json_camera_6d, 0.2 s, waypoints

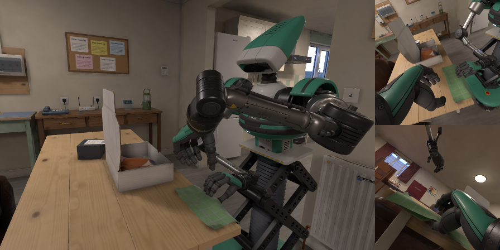R 90 252 718, -74 54 -39, -36 -82 -45, 34, tips 15 22 125, 21 71 125, 4 70 125, -12 71 122, -28 72 109. L 42 90 520, 25 88 39, 55 20 -81, 42, tips 15 -19 124, 21 -75 125, 4 -75 125, -13 -76 121, -27 -78 109. Base. Camera 1205, 3 -98 -21
{"right": {"position": [0.090, 0.252, 0.718], "rotation": [0.565, 0.199, -0.800, -0.357, -0.816, -0.455], "gripper": 0.034, "thumb": [0.015, 0.022, 0.125], "index": [0.021, 0.071, 0.125], "middle": [0.004, 0.070, 0.125], "ring": [-0.012, 0.071, 0.122], "little": [-0.028, 0.072, 0.109]}, "left": {"position": [0.042, 0.090, 0.520], "rotation": [0.796, -0.419, 0.437, 0.552, 0.205, -0.808], "gripper": 0.042, "thumb": [0.015, -0.019, 0.124], "index": [0.021, -0.075, 0.125], "middle": [0.004, -0.075, 0.125], "ring": [-0.013, -0.076, 0.121], "little": [-0.027, -0.078, 0.109]}, "base": [0.000, 0.000, 0.000]}

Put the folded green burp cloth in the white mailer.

{"right": {"position": [0.090, 0.250, 0.718], "rotation": [0.562, 0.200, -0.802, -0.357, -0.816, -0.454], "gripper": 0.025, "thumb": [0.015, 0.027, 0.125], "index": [0.021, 0.066, 0.125], "middle": [0.004, 0.065, 0.125], "ring": [-0.012, 0.065, 0.122], "little": [-0.028, 0.067, 0.109]}, "left": {"position": [0.041, 0.091, 0.519], "rotation": [0.793, -0.421, 0.440, 0.556, 0.205, -0.806], "gripper": 0.042, "thumb": [0.015, -0.018, 0.124], "index": [0.021, -0.076, 0.125], "middle": [0.004, -0.075, 0.125], "ring": [-0.013, -0.076, 0.121], "little": [-0.027, -0.078, 0.109]}, "base": [0.000, -0.001, 0.000]}
